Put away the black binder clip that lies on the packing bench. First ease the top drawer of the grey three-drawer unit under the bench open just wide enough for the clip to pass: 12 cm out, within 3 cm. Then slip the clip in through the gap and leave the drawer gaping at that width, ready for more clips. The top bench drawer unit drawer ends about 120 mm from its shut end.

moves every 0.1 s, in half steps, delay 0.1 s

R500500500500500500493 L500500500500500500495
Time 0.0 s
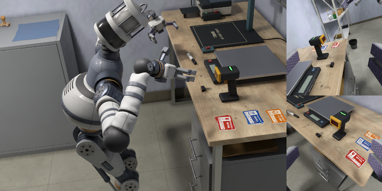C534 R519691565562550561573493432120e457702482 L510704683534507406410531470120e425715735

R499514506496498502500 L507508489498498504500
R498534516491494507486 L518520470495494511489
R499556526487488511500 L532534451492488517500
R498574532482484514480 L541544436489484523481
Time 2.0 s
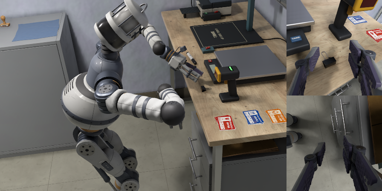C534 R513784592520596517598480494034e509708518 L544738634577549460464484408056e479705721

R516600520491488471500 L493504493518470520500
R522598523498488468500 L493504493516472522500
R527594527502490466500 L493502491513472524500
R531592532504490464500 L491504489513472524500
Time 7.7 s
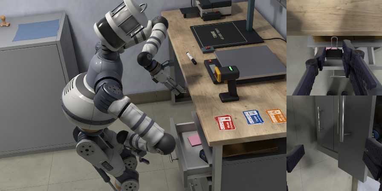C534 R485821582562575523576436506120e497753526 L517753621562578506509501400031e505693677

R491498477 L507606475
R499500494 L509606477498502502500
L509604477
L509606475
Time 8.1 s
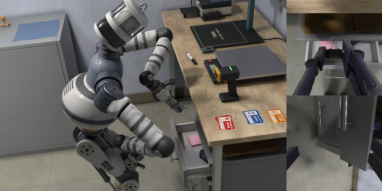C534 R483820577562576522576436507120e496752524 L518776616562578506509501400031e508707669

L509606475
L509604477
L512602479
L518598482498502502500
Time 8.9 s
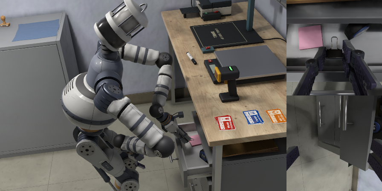C534 R483820577562576522576436507120e496752524 L527817608557582506509501400031e504732659

L542564505496502514500
L540560504497500512500
L532546504497500510500
L520530502499500506500
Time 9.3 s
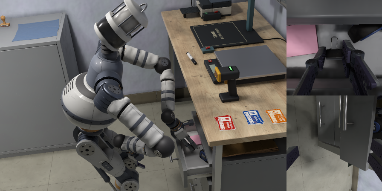C534 R483820577562576522576436507120e496752524 L535831609549587505509500400031e502738658

L512516503500500504500
hold
hold
hold
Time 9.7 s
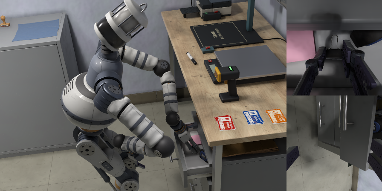C534 R483820577562576522576436507120e496752524 L537834609547588504509500400031e501739658

L500502500500500500510
hold
hold
hold
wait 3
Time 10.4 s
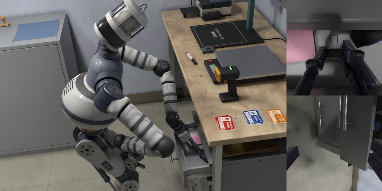C534 R483820577562576522576436507120e496752524 L537834609547588504509500400031e501739658

L500500500
hold
hold
L494490499
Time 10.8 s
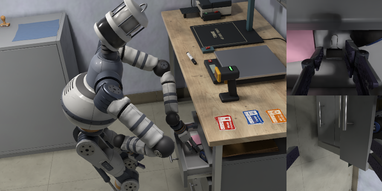C534 R483820577562576522576436507120e496752524 L537834609547588504509500400041e501739658

L484470498e511474505
L474448497
L464430498
L456418499
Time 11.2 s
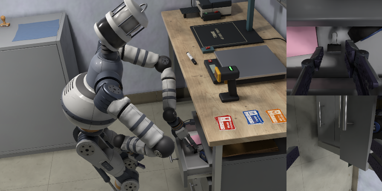C534 R483820577562576522576436507120e496752524 L531823609547588504508500400041e504732661

L451412505
L451420523502500496540
L452432551503500488540
R498500500 L456448567502498482540
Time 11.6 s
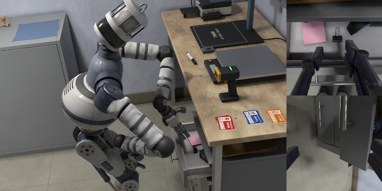C534 R483820577562576522576436507120e496752524 L521806614551586504508500400042e507721668

L462458570502498482540
L469470561504498486540
L476478548503498488539
L486488531
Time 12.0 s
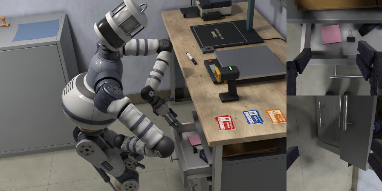C534 R483820577562576522576436507120e496752524 L514799627560580504509499400102e506718676

L494496513502500498500
hold
hold
hold
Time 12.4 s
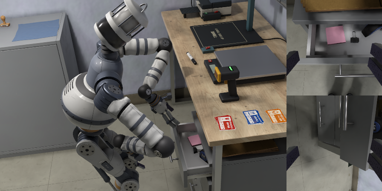C534 R483820577562576522576436507120e496752524 L513798629561579505508500400119e506718677

hold
hold
hold
hold
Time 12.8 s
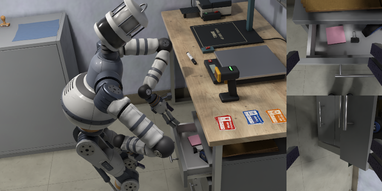C534 R483820577562576522576436507120e496752524 L513798629561579505509500400119e506718677

hold
hold
hold
hold
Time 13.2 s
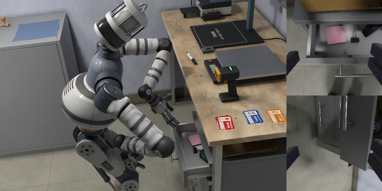C534 R483820577562576522576436507120e496752524 L513798629561579505509500400119e506718677

done
